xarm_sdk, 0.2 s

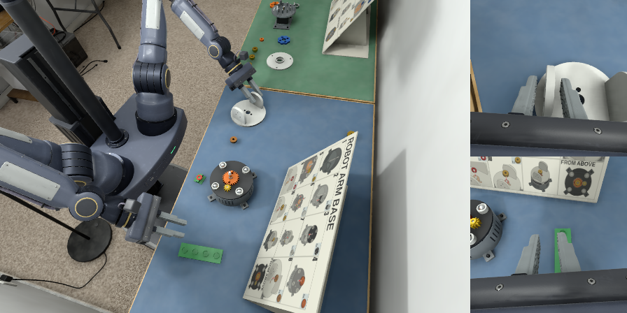R 445 -217 138, 74 27 -62, 35 -94 0, 22. L 397 355 50, 74 -22 -64, -28 -96 1, 30. Base. Camera 728 -330 813, -31 45 -84, 89 45 -9
right.set_servo_cartesian([444.9, -217.5, 137.7, -179.7, -52.0, 20.0])
right.set_gripper_position(168)
left.set_servo_cartesian([396.8, 355.0, 50.1, 179.5, -50.3, -15.8])
left.set_gripper_position(230)
base.move(0.0, 0.0, 0.0)

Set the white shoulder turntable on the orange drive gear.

left.set_servo_cartesian([396.8, 355.1, 50.2, 179.5, -50.3, -15.8])
left.set_gripper_position(0)
